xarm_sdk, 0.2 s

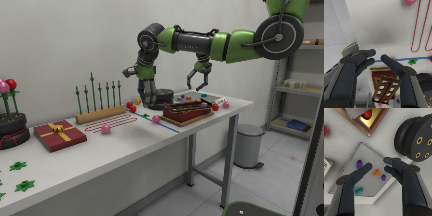R 473 -177 104, 35 8 -94, 82 45 34, 25, tips 0 -22 145, 12 21 147, -12 21 147. L 492 235 122, -4 2 -100, 88 -48 -4, 11, tips 0 15 145, 12 -13 146, -12 -14 147. Base. Camera 63 819 334, 50 -81 -31, -85 -52 -1
right.set_servo_cartesian([472.9, -176.7, 104.4, 159.9, 5.2, 116.9])
right.set_gripper_position(171)
right.move_thumb(0.0, -21.6, 145.2)
right.move_index(11.5, 20.7, 146.7)
right.move_middle(-11.5, 21.2, 146.7)
left.set_servo_cartesian([492.0, 235.2, 121.9, -177.7, 0.1, 61.2])
left.set_gripper_position(76)
left.move_thumb(0.0, 14.7, 145.3)
left.move_index(11.5, -13.3, 146.1)
left.move_middle(-11.5, -14.1, 146.9)
base.move(0.0, 0.0, 0.0)

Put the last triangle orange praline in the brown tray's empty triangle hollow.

right.set_servo_cartesian([500.2, -210.1, 104.3, 157.9, 1.8, 96.8])
right.set_gripper_position(173)
right.move_thumb(0.0, -20.8, 145.3)
right.move_index(11.5, 20.8, 146.7)
right.move_middle(-11.5, 20.9, 146.6)
left.set_servo_cartesian([491.8, 235.3, 121.9, -177.6, 0.1, 61.2])
left.set_gripper_position(77)
left.move_thumb(0.0, 15.0, 145.4)
left.move_index(11.5, -12.9, 145.7)
left.move_middle(-11.5, -13.9, 146.9)
base.move(0.0, -0.1, 0.0)
